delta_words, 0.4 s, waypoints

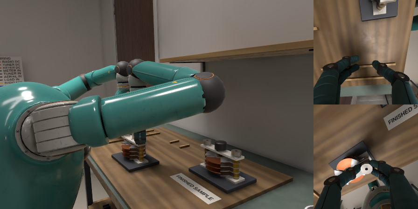R -65 228 762, 0 100 -1, 3 -1 -100, 21, tips 0 -20 146, 12 17 147, -12 19 147. L -148 222 1009, 0 100 1, -93 0 -36, 29, tips 0 24 146, 12 -23 147, -12 -22 147. Base. Camera 346, -1 15 99, 100 4 0

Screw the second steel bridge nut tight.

R up 1 near 1 cw 53 close 19t500523490i500484492m500484494 L up 1t500500500i500500501m500500500 B500500500
